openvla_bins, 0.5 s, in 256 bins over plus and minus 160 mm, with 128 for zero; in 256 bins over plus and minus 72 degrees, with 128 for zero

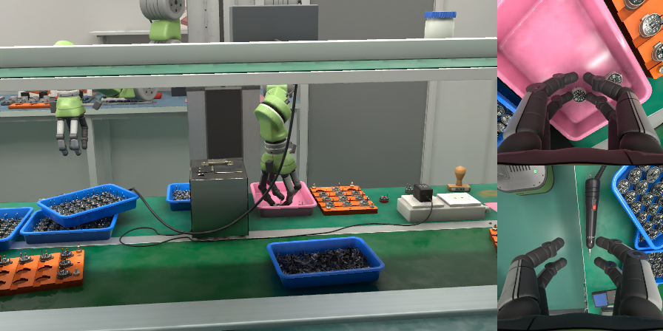R -495 -50 1547, 3 96 28, 1 28 -96, 47, tips 18 -31 146, 18 31 146, -18 31 146, -18 -31 146. L 91 95 1487, 11 91 41, 82 15 -56, 6, tips 18 11 145, 18 -11 144, -18 -19 146, -18 17 147. Base. Camera 525, -1 -96 -27

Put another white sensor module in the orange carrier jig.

128 128 128 128 128 128 95 128 128 128 128 128 128 128 128 128 128 128 128 142 94 127 128 129 128 9 128 128 128 128 128 128 128 128 128 128 128 128 128 128 128
